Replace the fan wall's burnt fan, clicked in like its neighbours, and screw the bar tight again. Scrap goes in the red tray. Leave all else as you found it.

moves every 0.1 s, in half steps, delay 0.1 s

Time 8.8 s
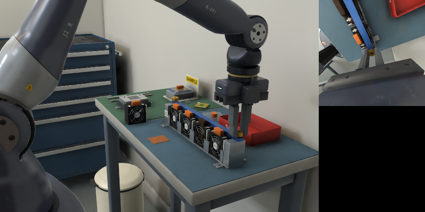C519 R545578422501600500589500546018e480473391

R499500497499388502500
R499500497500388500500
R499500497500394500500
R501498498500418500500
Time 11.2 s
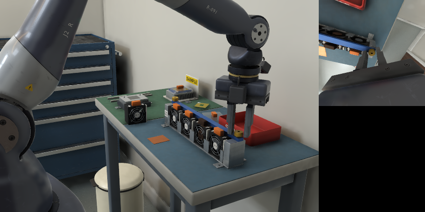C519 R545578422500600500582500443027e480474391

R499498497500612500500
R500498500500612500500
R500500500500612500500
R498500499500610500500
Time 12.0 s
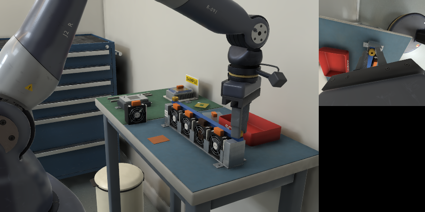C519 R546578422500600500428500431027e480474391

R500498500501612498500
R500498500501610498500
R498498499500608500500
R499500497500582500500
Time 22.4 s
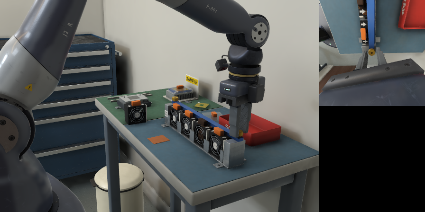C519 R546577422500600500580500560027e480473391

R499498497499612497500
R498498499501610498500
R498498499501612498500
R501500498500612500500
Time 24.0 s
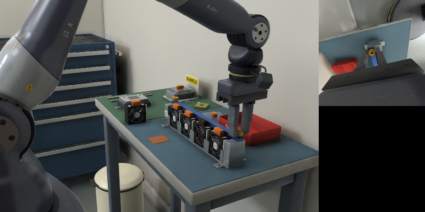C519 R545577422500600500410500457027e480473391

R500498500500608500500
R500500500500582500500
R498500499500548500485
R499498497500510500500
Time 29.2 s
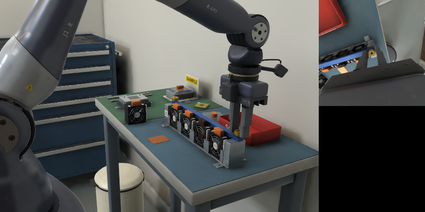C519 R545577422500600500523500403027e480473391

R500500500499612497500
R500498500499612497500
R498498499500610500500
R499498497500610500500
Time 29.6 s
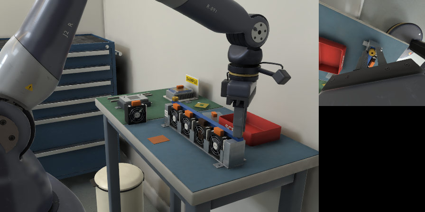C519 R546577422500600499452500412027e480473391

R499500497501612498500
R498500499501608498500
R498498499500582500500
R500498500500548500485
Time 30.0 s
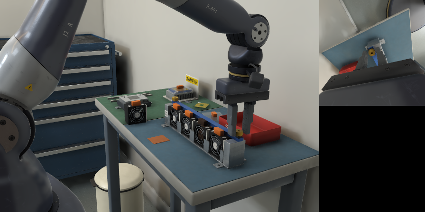C519 R545577422500600500403500475027e480473391

R500500500500508500500
R499500497500472500500
R501498498500432500500
R501498498500404500500
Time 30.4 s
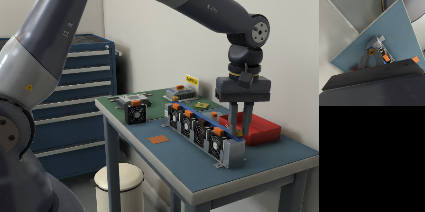C519 R545577422499600500402499480018e480473391

R501500498500390500492
R501500498500388500500
R501500498502386501500
R501500498499388502500
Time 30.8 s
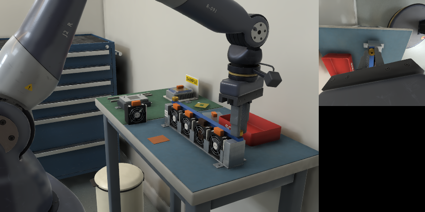C519 R545577422500600500438500421018e480473391

R501500498500388500500
R501500498500388500500
R501500498500388500500
R501500498500390500500
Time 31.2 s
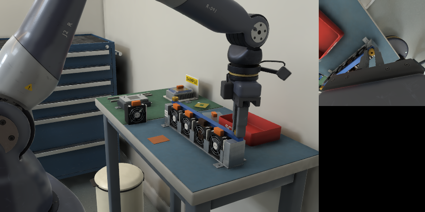C519 R545577422500600500517500402018e480473391

R500500500500390500500
R500500500500388500500
R500500500500388500500
R500500500499390502500
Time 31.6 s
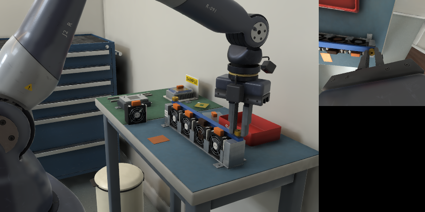C519 R545577422500600500585500447018e480473391

R500500500499390502500
R500500500500388500500
R500500500500386500500
R500500500500388500500
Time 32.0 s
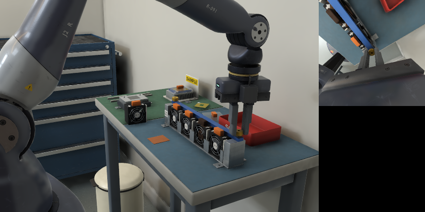C519 R545577422500600500597500526018e480473391

R500500500502390501500
R500500500501390503500
R498500499499388502500
R498500499500392500500
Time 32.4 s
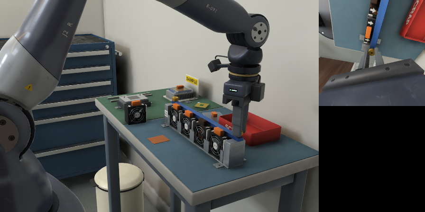C519 R546577422500600500545500589018e480473391

R498498499500418500500
R501494498500448500500
R501494498500474500500
hold
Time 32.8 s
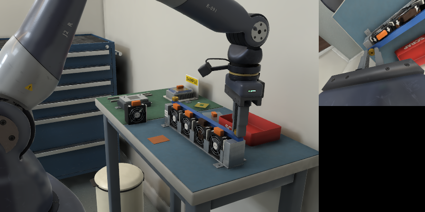C519 R546577422500600500485500599018e480473391

hold
R496478500500504500500
R489458500500516500500
R466456504500552500500
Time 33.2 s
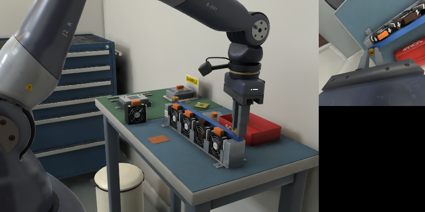C519 R545575422500600500483500598018e479473390

R441470507501586498500
R430484509501606498500
R428494509500612500500
R433504508500614500500
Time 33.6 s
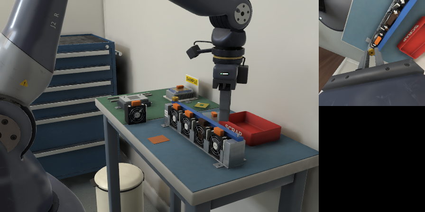C519 R535568424501600500538500593018e469467388

R439510509500612500500
R455524506502612501500
R469540503502612501500
R485556501500614500500
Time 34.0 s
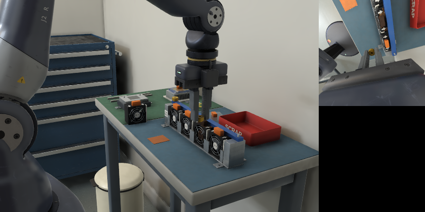C519 R522571426500600500594500533018e463464388

R496566500500612500500
R500570500501608498500
R501566498501596498500
R499556497500564500500
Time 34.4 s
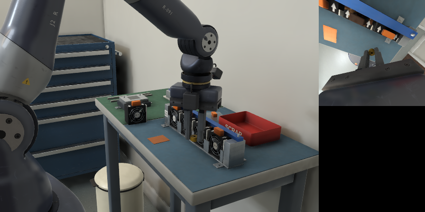C519 R520584427500600500588500452018e468467392

R498544499500530500500
R498532499
R500522500
R501510498
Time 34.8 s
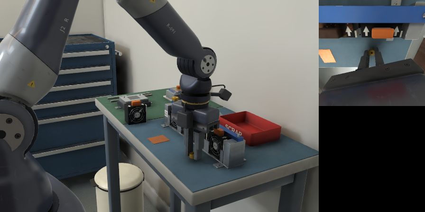C519 R520595427500600500569500428018e474471396

hold
hold
R501500498500500500512
R501498498
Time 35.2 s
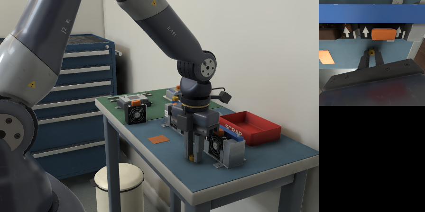C519 R520596427500600500569500428018e474472396

hold
hold
R498498499
hold
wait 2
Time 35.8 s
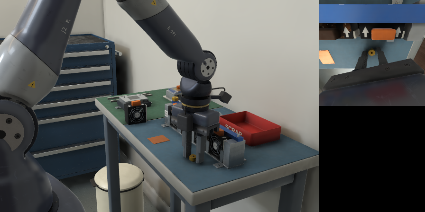C519 R520596426500600500569500428030e474472396

R501476498500518500500
R500450500500540500500
R497422501501562498500
R497406507501578498500
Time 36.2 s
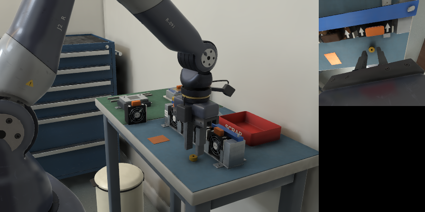C519 R520589427500600500553500415030e472470394

R496408528500592500500
R491424552500604500500
R487452579500602500500
R485476595500596500500
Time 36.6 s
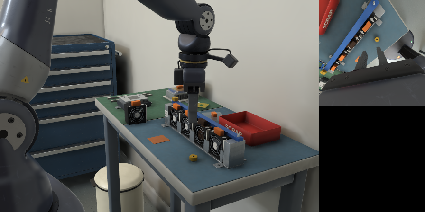C519 R519571435500600500485500401030e463465391

R484492601500588500500
R484496603500584500500
R483498605503584499500
R484498603503584499500
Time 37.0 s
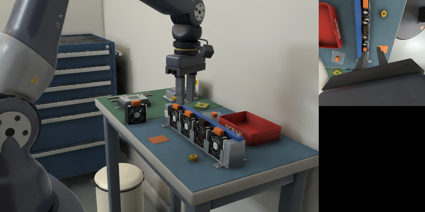C519 R515569458500600499428499431030e464469401

R484498601503584499500
R484498597501578498500
R485498584500568500500
R489498567502556501500
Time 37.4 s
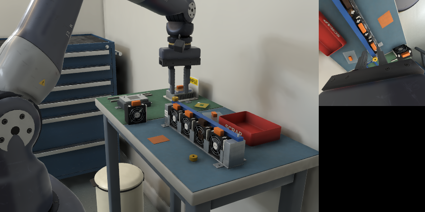C519 R511569482500600499401499489030e466479417

R493498547503542499500
R495498530503528499500
R498498516
R499498502500504500500
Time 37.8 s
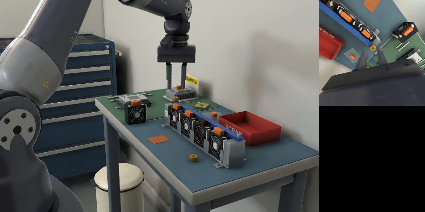C519 R510569490500600500401500511030e467482421

hold
hold
hold
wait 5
R498516499500508500500
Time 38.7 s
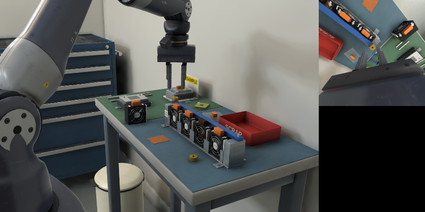C519 R510568490500600500401500512030e467482421

R496534499500516500500
R496540499500520500500
R496534499500518500500
R497526497502514501500
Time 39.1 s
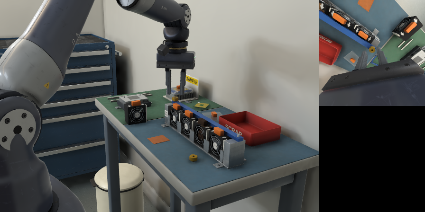C519 R510574490500600500402500521030e468484423

R499516497503510499500
R501506498
hold
hold
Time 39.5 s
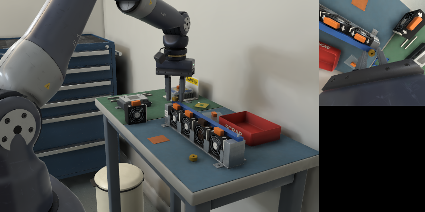C519 R510579490500600500404500529030e468485424

R499498497500500500478
hold
hold
hold
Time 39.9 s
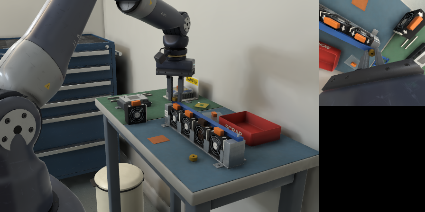C519 R510579490500600500404500529018e468485424

hold
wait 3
R499498497500482500500
R499498497500462500500
R499498497499432502500
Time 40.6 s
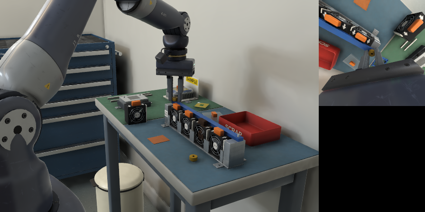C519 R510579490500600500402500520018e468485424

R499498497499404502500
R499498497499390502500
R499498497499388502500
R499498497499388502500
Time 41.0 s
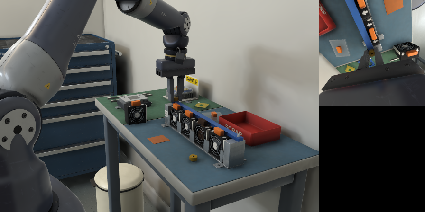C519 R510579490500600500412500452018e468485424

R499498497499388502500
R499498497499388502500
R497498497497390501500
R497498497497390501500
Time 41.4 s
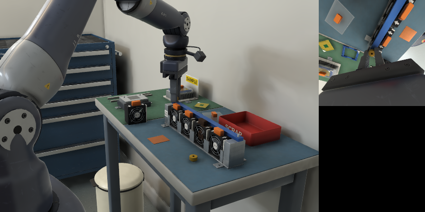C519 R510579490500600500477500403018e468485424

R497498497497388501500
R497498497497388501500
R497498497497390501500
R499498497497390501500
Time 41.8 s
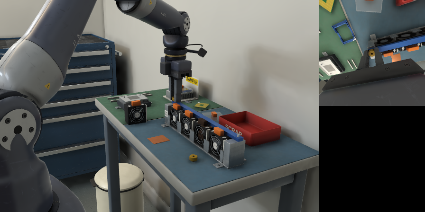C519 R510579490500600500557500418018e468485424

R499498497497388501500
R499498497497388501500
R499498497499388502500
R499498497499388502500
